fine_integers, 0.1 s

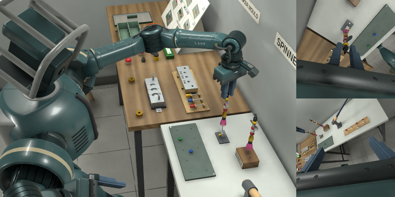R 276 -362 384, 68 35 -65, 9 -91 -40, 110. L 588 241 214, 0 0 -100, -83 -56 0, 21. Base. Camera 366 -790 1044, -4 77 -64, 100 3 -3
27646,-36152,38369,-25246,960,-10219,11000,58828,24113,21433,-27742,14674,-49,2096,0,0,0

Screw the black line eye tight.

27639,-36141,38350,-25246,960,-10218,11000,58809,24150,21434,-30555,7460,-96,2096,-17,-9,0
